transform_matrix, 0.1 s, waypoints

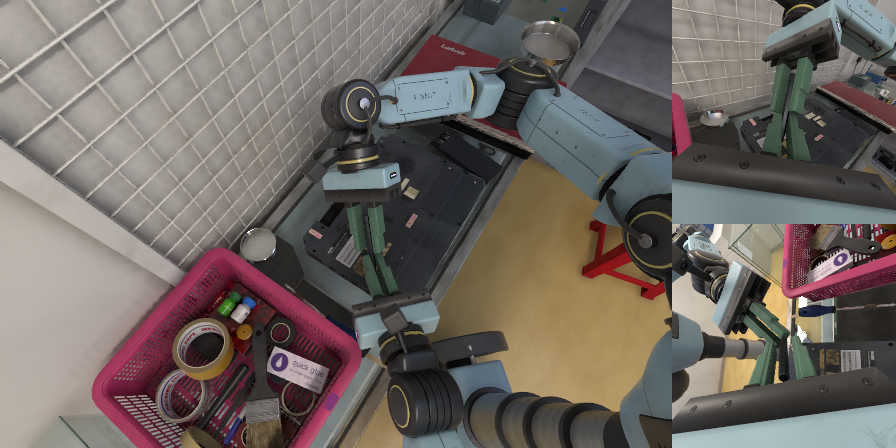R 350 -356 196, 1 76 -65, 76 -42 -49, 23. L 349 -326 185, 7 -97 -25, -100 -6 -6, 8. Camera 413 -145 734, -3 -43 -90, -98 17 -5
right matrix: 0.645 0.764 0.006 0.350 0.492 -0.422 0.762 -0.356 0.585 -0.488 -0.648 0.196; gripper: 0.023
left matrix: -0.045 -0.996 0.074 0.349 -0.255 -0.060 -0.965 -0.326 0.966 -0.063 -0.251 0.185; gripper: 0.008

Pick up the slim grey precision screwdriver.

right matrix: 0.642 0.766 0.015 0.350 0.487 -0.423 0.764 -0.356 0.592 -0.484 -0.645 0.197; gripper: 0.000
left gripper: 0.000
